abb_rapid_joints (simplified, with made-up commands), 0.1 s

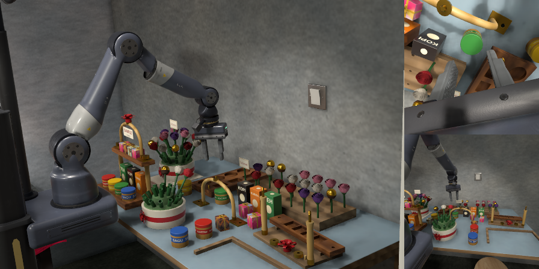R joints 11 41 80 0 56 -49, 553 -92 1005, 6 -1 -100, -62 79 -5, 44. Torso joints 575. Base. Camera -514 -1550 1557, 56 79 -25, 81 -59 -7
MoveAbsJ [10.6,40.6,80.2,-0.2,55.7,-48.7], v10, fine, tool0;
g_MoveTo 44.5;
Set_torso [574.7];
Set_base [0.0,0.0,0.0];

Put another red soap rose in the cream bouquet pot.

MoveAbsJ [13.5,48.2,69.5,2.3,58.4,-52.8], v500, fine, tool0;
Set_base [0.0,-0.1,0.0];
